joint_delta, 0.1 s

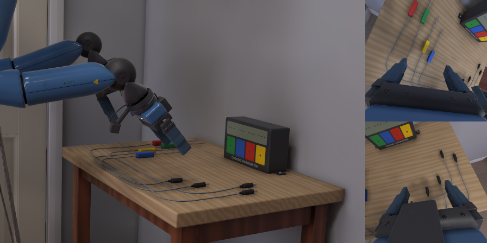R joints 17 -23 124 7 -60 -10, 426 -297 102, 65 -9 -75, -14 -99 0, 94. L joints -25 -6 118 2 -85 -139, 451 34 123, 41 -22 -88, 20 -92 33, 94. Torso joints 794. Base. Camera -309 -1465 384, 54 83 -16, 84 -54 5

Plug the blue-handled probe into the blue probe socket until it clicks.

R499500492500508500500 B500500500
